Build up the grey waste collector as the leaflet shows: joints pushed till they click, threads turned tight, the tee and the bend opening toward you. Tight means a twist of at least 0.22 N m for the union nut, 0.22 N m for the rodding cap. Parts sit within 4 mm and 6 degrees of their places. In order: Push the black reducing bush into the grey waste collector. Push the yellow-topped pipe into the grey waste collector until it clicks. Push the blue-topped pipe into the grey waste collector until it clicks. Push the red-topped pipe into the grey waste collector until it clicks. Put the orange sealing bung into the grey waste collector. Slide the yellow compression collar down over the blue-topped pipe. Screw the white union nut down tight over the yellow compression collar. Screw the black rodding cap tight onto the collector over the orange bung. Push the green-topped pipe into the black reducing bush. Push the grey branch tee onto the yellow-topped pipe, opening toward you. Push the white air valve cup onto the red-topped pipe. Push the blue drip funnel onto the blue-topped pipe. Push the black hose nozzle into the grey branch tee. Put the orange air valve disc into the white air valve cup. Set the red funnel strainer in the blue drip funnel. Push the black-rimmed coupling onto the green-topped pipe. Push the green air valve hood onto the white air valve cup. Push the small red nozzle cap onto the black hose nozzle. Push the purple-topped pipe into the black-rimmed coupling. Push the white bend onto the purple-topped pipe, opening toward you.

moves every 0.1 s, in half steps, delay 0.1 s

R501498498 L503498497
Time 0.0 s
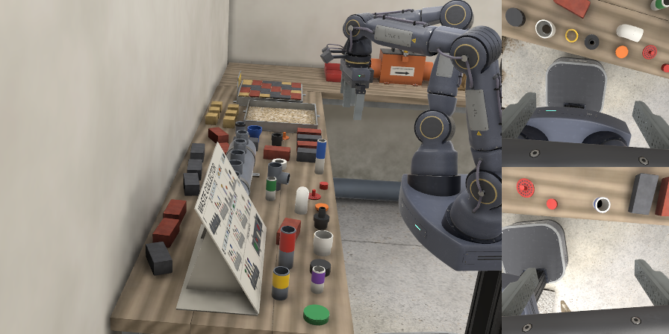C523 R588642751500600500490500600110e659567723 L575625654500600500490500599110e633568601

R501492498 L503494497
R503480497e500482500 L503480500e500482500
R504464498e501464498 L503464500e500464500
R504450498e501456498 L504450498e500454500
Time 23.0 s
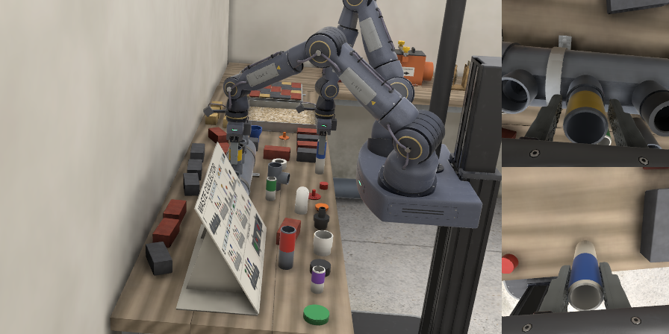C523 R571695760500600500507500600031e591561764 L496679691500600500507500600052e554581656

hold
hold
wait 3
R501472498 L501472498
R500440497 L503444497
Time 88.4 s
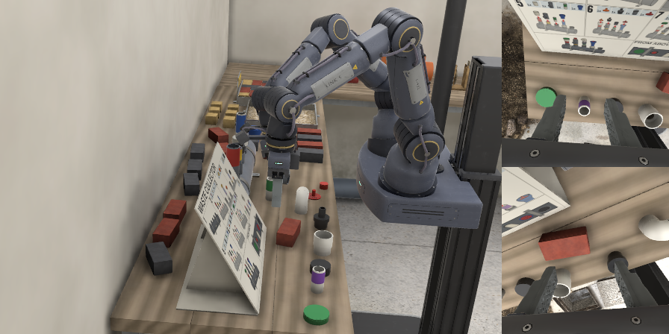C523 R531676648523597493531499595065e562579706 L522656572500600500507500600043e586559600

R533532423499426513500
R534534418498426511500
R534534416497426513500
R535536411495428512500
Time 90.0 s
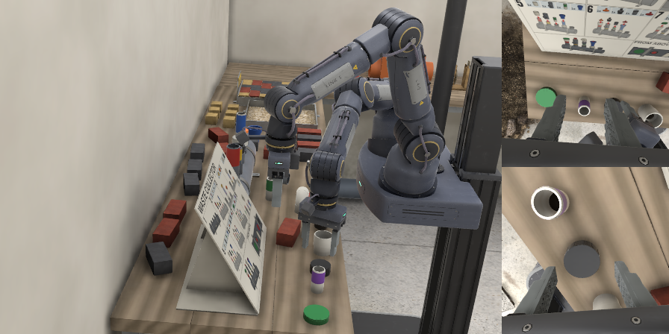C523 R553699592501600500412501547065e577615663 L522655572500600500507500600043e586559600

hold
hold
hold
R502498504
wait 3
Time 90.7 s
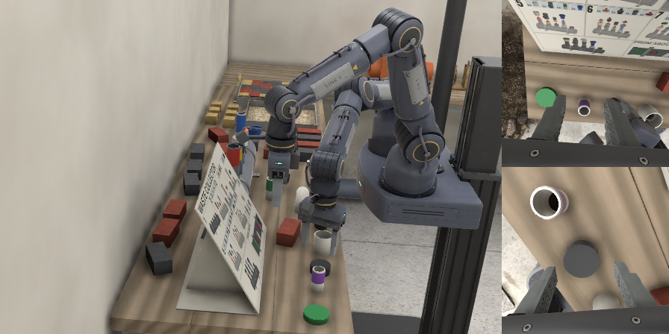C523 R553699593501600500412501547065e577615663 L522655572500600500507500600043e586559600

R507512504500498503500
R510526506500496503500
R513534506499496502500
R510530506
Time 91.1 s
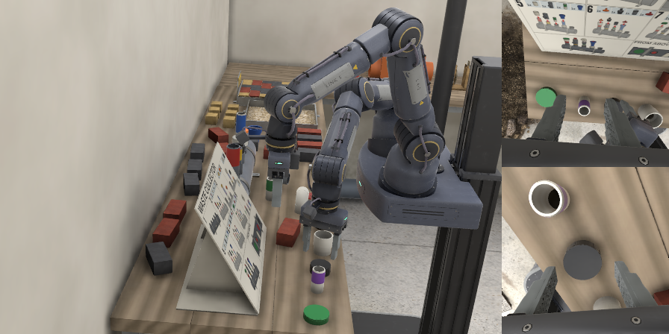C523 R554703593500600500411500545065e577615663 L522655572500600500507500600043e586559600

R509516505500498500500
hold
hold
R502498501
R502502501
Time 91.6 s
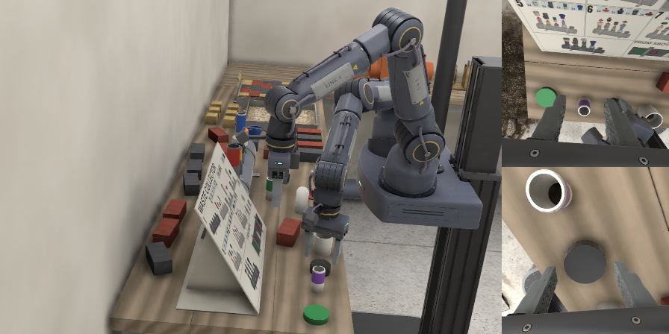C523 R555706594500600500410500544065e577616662 L522655572500600500507500600043e586559600

R502516501
R502532501
R502538501
R502536504
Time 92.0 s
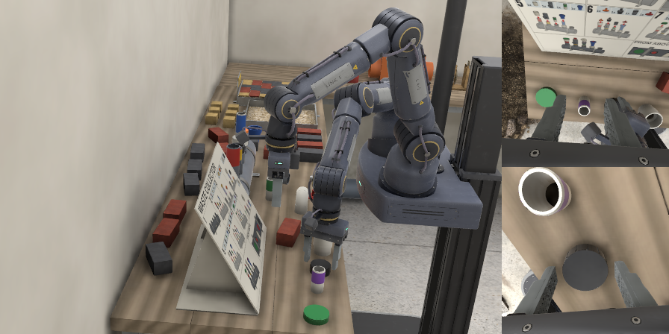C523 R555711593500600500410500544065e577619662 L522655572500600500507500600043e586559600

R500520503
hold
hold
R504498501499500502460
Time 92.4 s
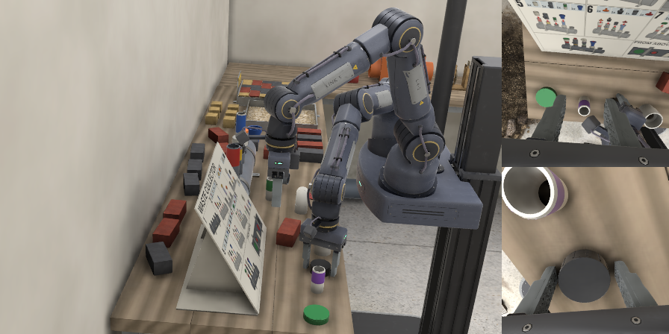C523 R555715594500600500410500544065e577623661 L522655572500600500507500600043e586559600

R504498501499500502460
R502496501500500500460
hold
R502498501500500500460
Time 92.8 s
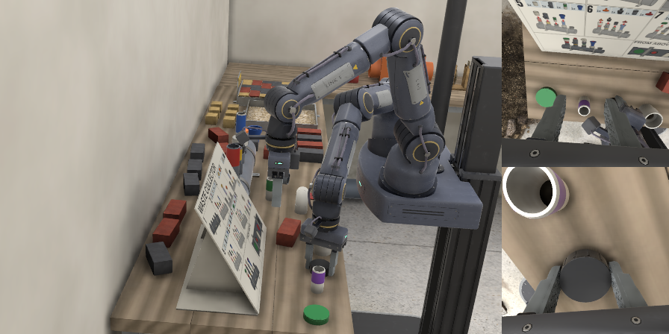C523 R555714593500600500410500544052e577622661 L522655572500600500507500600043e586559600

R503500503500500500490
R503498503500500500490
R503498503500500500490
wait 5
R502468501
R502436504
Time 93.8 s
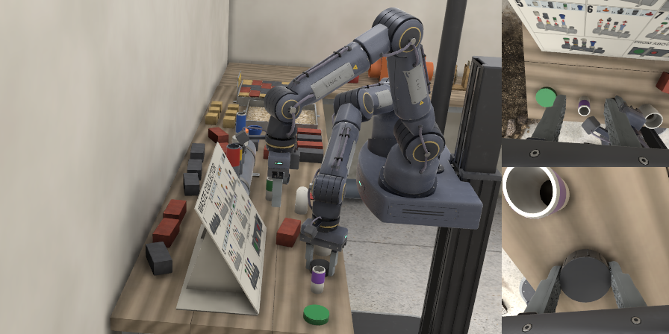C523 R555714594500600500410500544052e577622661 L522655572500600500507500600043e586559600

R499402510500494500500
R500388521500488500500
R497384543500484500500e480406549
R495390563500482500500
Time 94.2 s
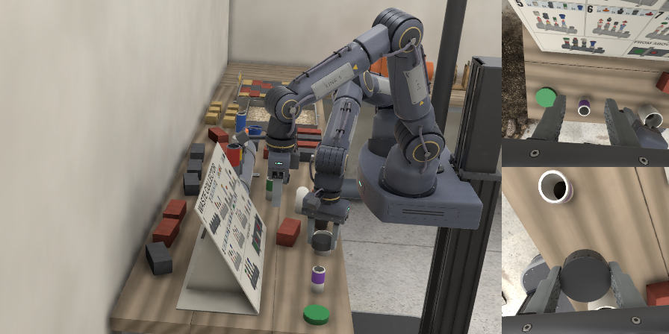C523 R555694596500600500408500539052e576608665 L522655572500600500507500600043e586559600

R493402584500480500500
R492418600501478498500
R491436610501478498500
R488446617501476498500
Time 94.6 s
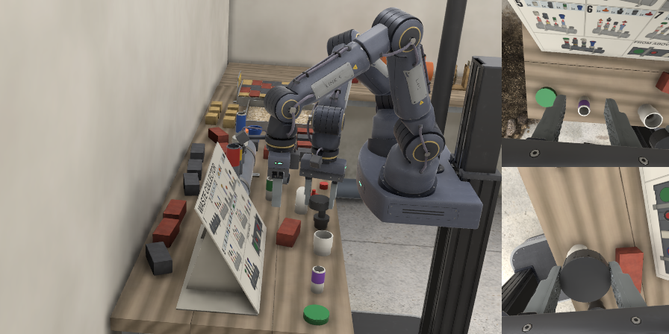C523 R553674614500600499403500525052e572587682 L522655572500600500507500600043e586559600

R487458624503474500500
R487466627503472500500
R487470624501472498500
R481470624500470500500
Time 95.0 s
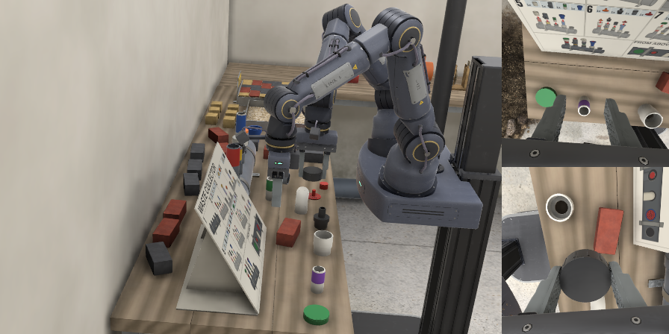C523 R549666640499600500400500506052e570572704 L522655572500600500507500600043e586559600

R477470626500470500500
R475472622501470498500
R471472621501470498500
R467472623500470500500
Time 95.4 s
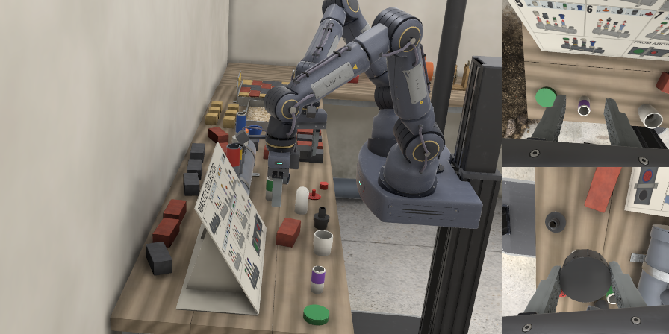C523 R544660666500600500401500484052e572565727 L522655572500600500507500600043e586559600

R464472620502470501500
R461472620502468501500
R455472618501468498500
R452472615501470498500
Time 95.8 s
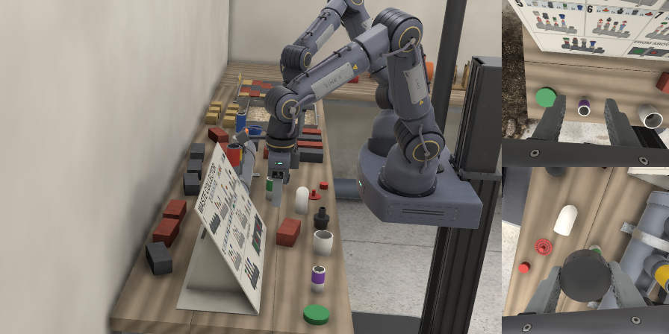C523 R536654691500600499408499462052e578562747 L522655572500600500507500600043e586559600

R448472614502470501500e519508560
R446474613502472501500
R445474614500472500500
R442474614500472500500
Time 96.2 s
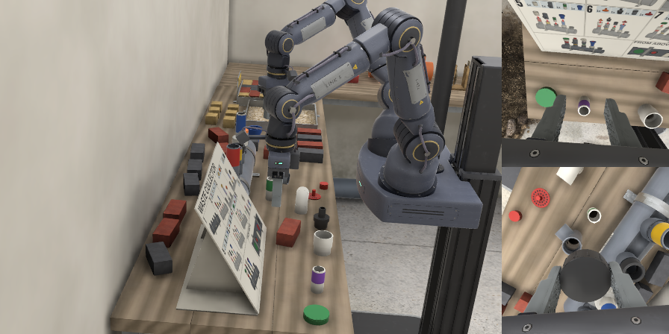C523 R524648715500600500418500443052e582564759 L522655572500600500507500600043e586559600

R442480614502474501500
R443488613502474501500
R443504610502476501500
R446524607500478500500
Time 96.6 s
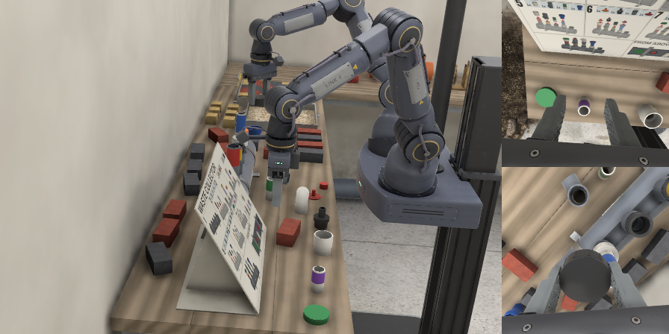C523 R511645739500600500430500429052e582567767 L522655572500600500507500600043e586559600

R451556595500480500500
R462582576502482501500
R477594544502484501500
R490590520502488501500
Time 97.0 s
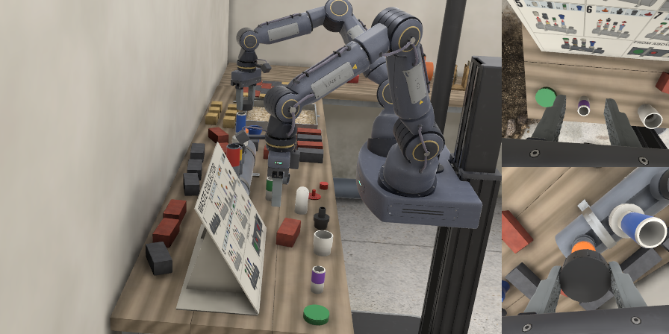C523 R501659757500600500441500419052e576577773 L522655572500600500507500600043e586559600

R499556507
R502518501499498502500
hold
hold
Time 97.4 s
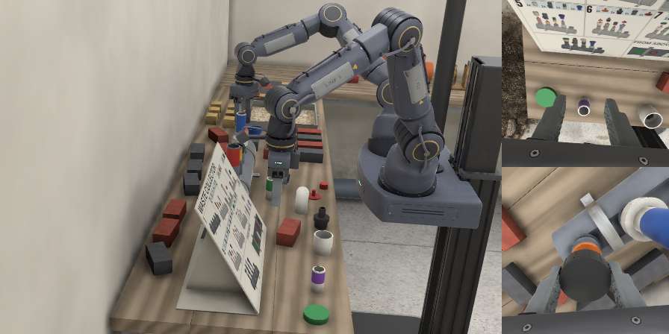C523 R500669759500600500444500417052e572582775 L522655572500600500507500600043e586559600

hold
hold
R503498497
hold
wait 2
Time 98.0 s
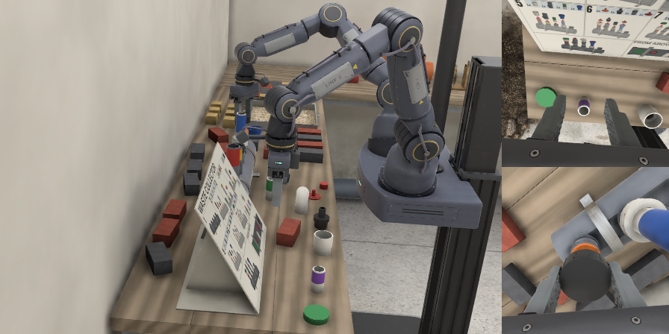C523 R500669758500600500444500417052e572582775 L522655572500600500507500600043e586559600

R501512498
R501526498
R503530500
R502524501
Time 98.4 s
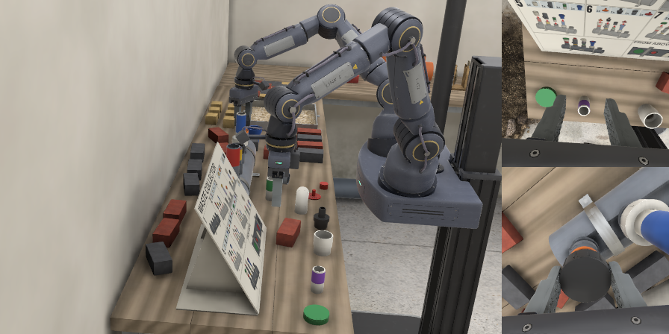C523 R500672758500600500444500417052e571583775 L522655572500600500507500600043e586559600

R503524500
R503526500
R503522500
R502516501
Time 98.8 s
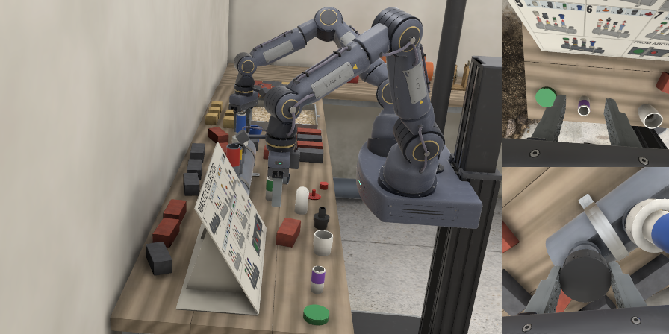C523 R500678758500600500444500417052e569585776 L522655572500600500507500600043e586559600

hold
R501504498
hold
hold
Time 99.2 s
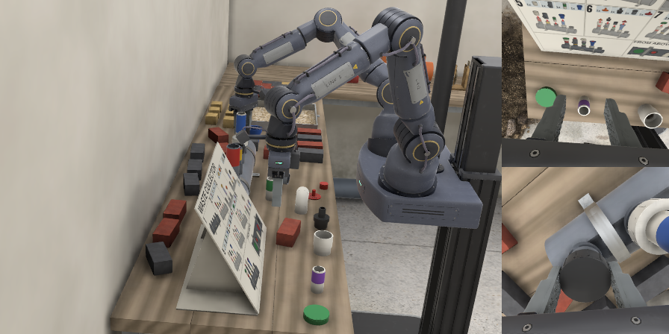C523 R500679758500600499444499417052e569586776 L522655572500600500507500600043e586559600

R501504498502508501500
R501504498502518501500
R501504498500534500500
R501504498500552500500
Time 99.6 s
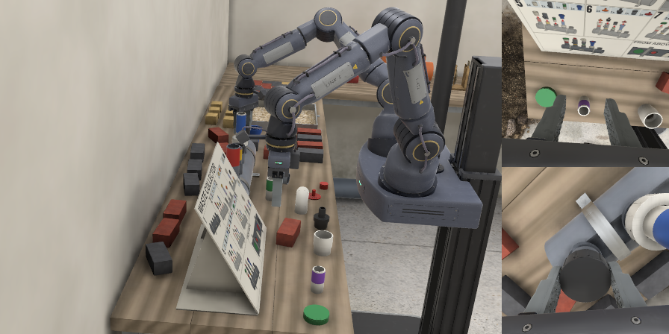C523 R500679758500600499437499423052e569586776 L522655572500600500507500600043e586559600

R501504498500574500500
R501504498500592500500
R501504498500600500500e493492483
R503504500500608500500
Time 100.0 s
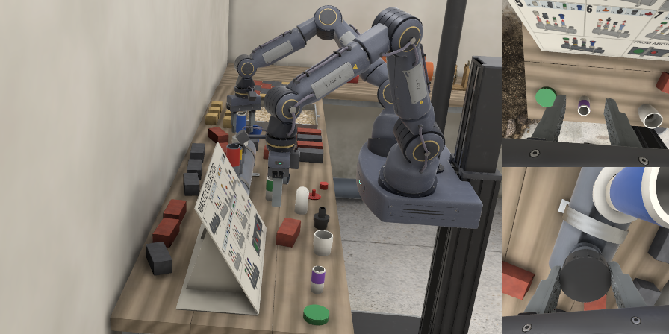C523 R500679758500600500405499469052e568583773 L522655572500600500507500600043e586559600

R503504500500610500500
R503504500500608500500
R503504500500610500500
R503504500500610500500
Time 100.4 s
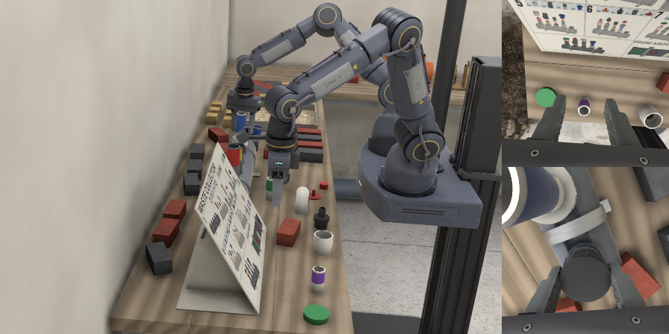C523 R500679758500600500411500546052e568581768 L522655572500600500507500600043e586559600

R503504500500612500500
R503504500500610500500
R504504498500608500500
R504504498499608502500
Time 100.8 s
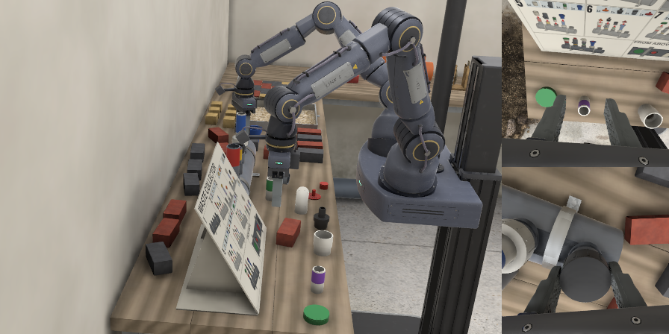C523 R500679758500600500472500596052e566578762 L522655572500600500507500600043e586559600

R504504498499610502500
R504504498499612502500
R503504497499610502500
R503504497499612502500
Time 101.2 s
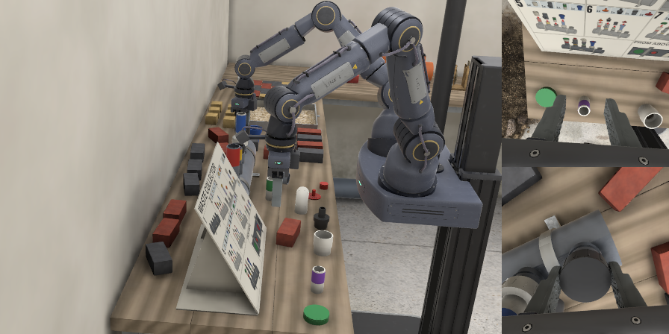C523 R500679759500600500549500587052e565576756 L522655572500600500507500600043e586559600

R503504497499610502500
R503504497499612502500
R503504497499610502500
R503504497499608502500
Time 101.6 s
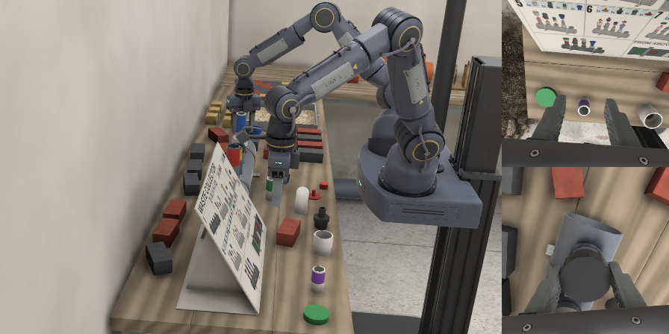C523 R500680759500600500597500525052e564575749 L522655572500600500507500600043e586559600

R503504497499610502500e491502471
R503504497500610503500
R503504497500612503500
R503504497500610503500
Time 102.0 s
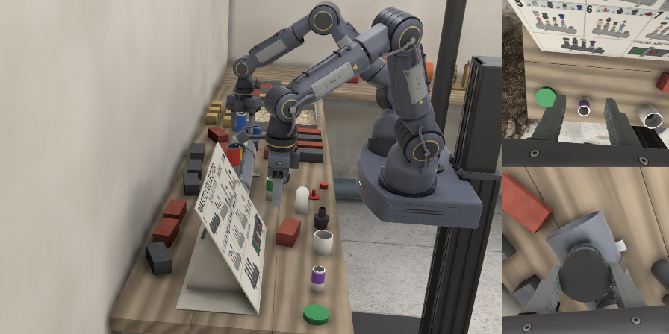C523 R500680759500600500586499448052e562575743 L522655572500600500507500600043e586559600

R503504497502610501500
R501504498502612501500
R501504498502608501500
R501504498502600501500
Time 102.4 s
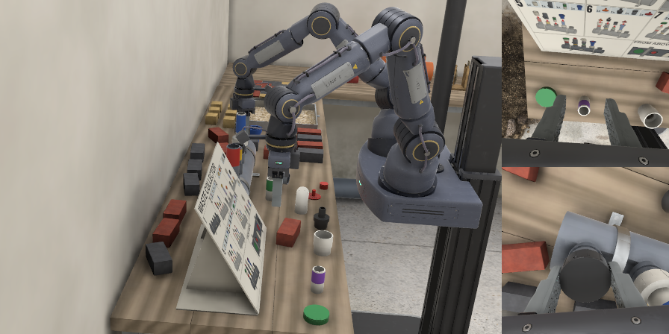C523 R500680759500600499523499403052e560576735 L522655572500600500507500600043e586559600

R501502498502584501500
R501500498502566501500e487518451
R501498498502544501500e487520448
R501496498502528501513e489518458
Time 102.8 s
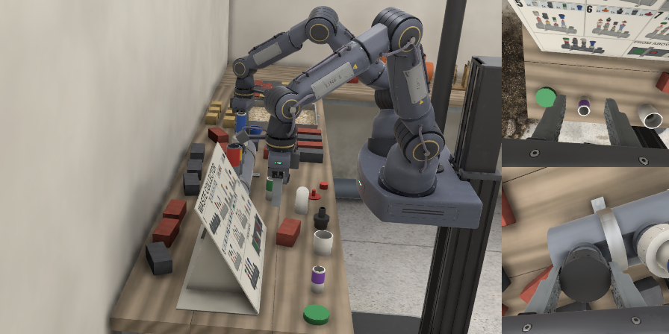C523 R500680758500600499468499405052e558578728 L522655572500600500507500600043e586559600

R501496498502514501500
hold
hold
hold
hold
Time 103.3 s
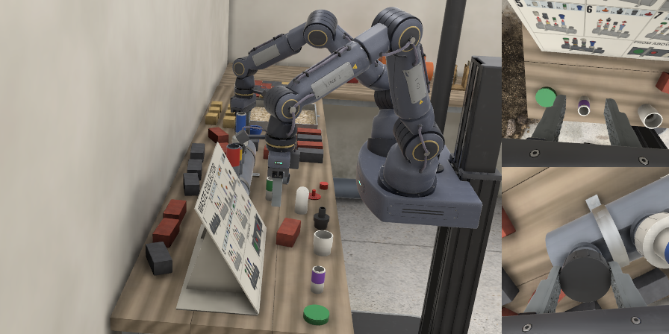C523 R500680758500600499459499409052e557580723 L522655572500600500507500600043e586559600

hold
hold
hold
hold
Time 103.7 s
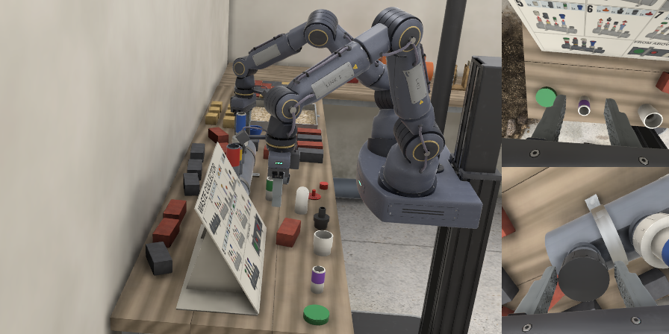C523 R500679758499600500460500409065e557580722 L522655572500600500507500600043e586559600

hold
hold
hold
R503500503
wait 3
R502498501500492500500e494508492
R502498501500480500500e493512486
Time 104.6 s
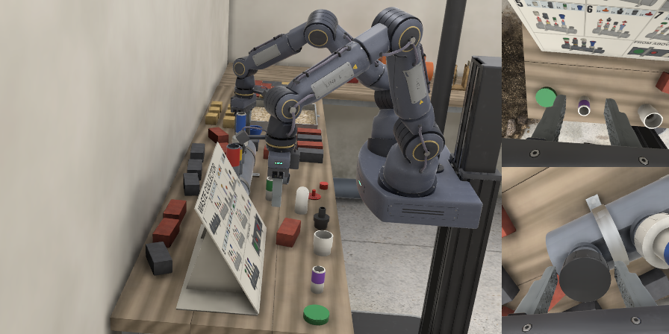C523 R500680758499600500460500409065e557580722 L522655572500600500507500600043e586559600

R500498500500462500500
R503500500500444500500
R503500503500422500500
R503500503500404500500
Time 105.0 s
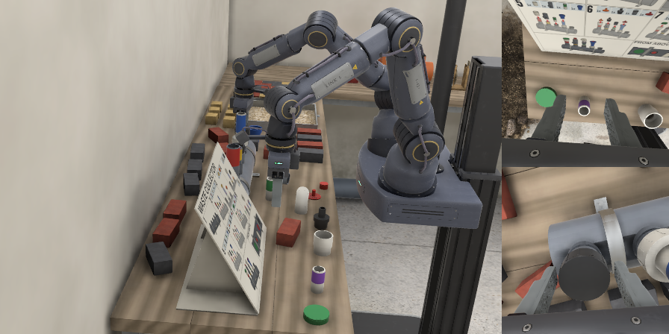C523 R500680758500600500485500401065e557580722 L522655572500600500507500600043e586559600

R502498501500392500500e509484545
R503498500500386500500
R502498501500380500500
R502500501500382500500
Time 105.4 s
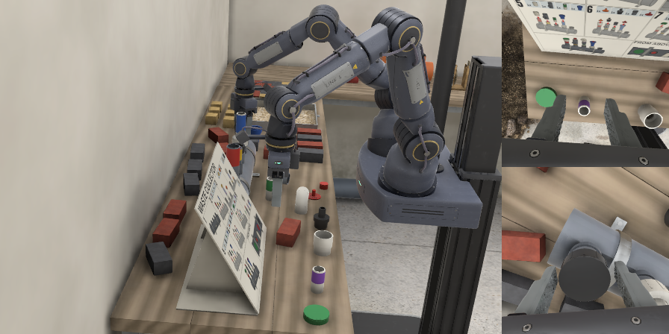C523 R500680758500600500558500418065e559577730 L522655572500600500507500600043e586559600

R502498501500380500500
R502498501500384500500
R503498500500384500500
R502498501500382500500
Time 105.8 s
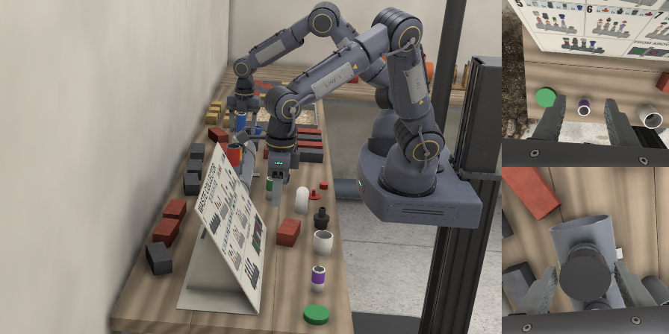C523 R500680758500600500600500491065e561575739 L522655572500600500507500600043e586559600

R504500501500380500500
R502500501500380500500
R503500500501384498500
R502498501501384498500
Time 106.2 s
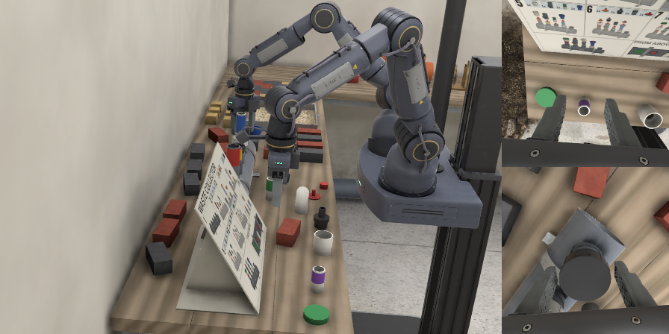C523 R500680758499600500570501571065e563575747 L522655572500600500507500600043e586559600

R503498500500382500500
R502498501500380500500
R503500500500386500500
R502500501500398500500
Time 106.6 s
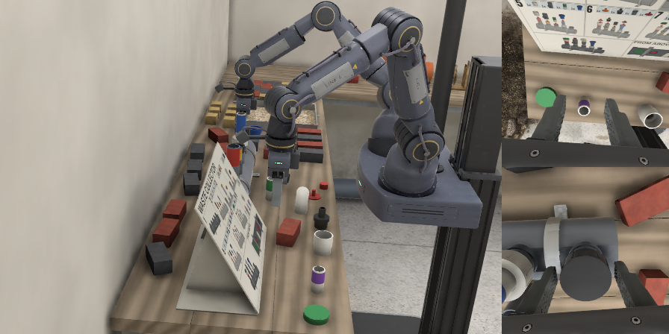C523 R500680758500600500491500600065e565576755 L522655572500600500507500600043e586559600

R503498500500410500500
R502498501500430500500
R503498500500452500500
R503500500500472500460
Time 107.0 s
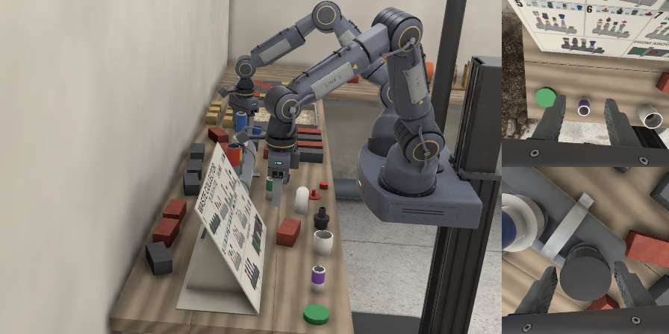C523 R500680759500600500432500574065e566577760 L522655572500600500507500600043e586559600

R503500500500486500460
R502498501500496500460
hold
R503498500500502500460
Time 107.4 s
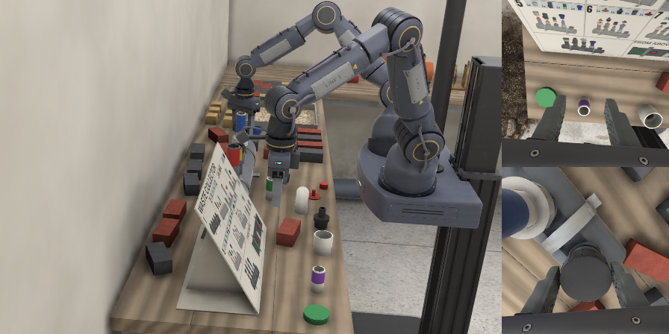C523 R500680759500600500423500564053e566578761 L522655572500600500507500600043e586559600

R503498500500500500490
R503498500500500500490
R503498500500500500490
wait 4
R503498500500508500500
R503498500500518500500
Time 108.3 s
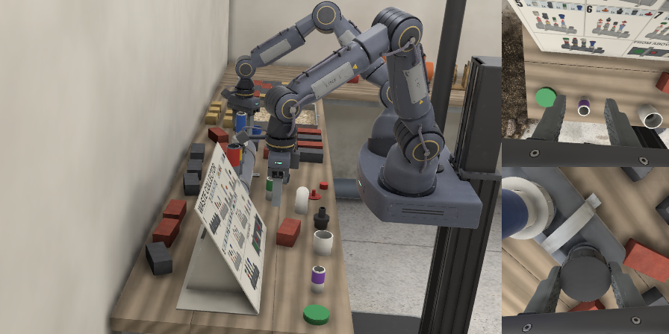C523 R500680759500600500423500564052e566577761 L522655572500600500507500600043e586559600

R503498500500536500500
R503498500500552500500
R503498500500572500500
R503498500500588500500
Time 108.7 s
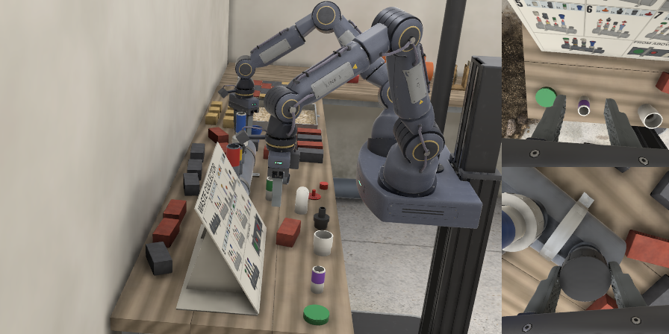C523 R500680759500600500441500581052e566577759 L522655572500600500507500600043e586559600

R503498500500598500500
R502498501499604502500
R502498501499610502500
R502498501500608500500
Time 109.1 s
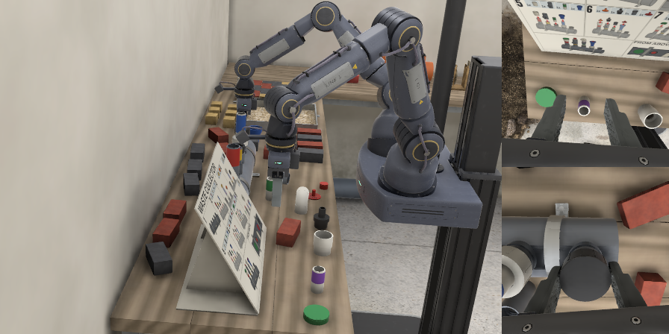C523 R500680758500600500506500600052e565576753 L522655572500600500507500600043e586559600

R502498501500608500500
R502498501499608502500
R502498501502608501500
R502498501500608500500
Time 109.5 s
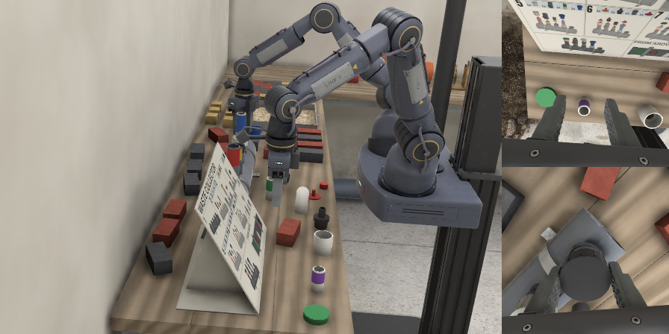C523 R500680758500600500576500565052e563575747 L522655572500600500507500600043e586559600

R502498501499608502500
R502498501502608501500
R502498501502606501500
R502498501502608501500
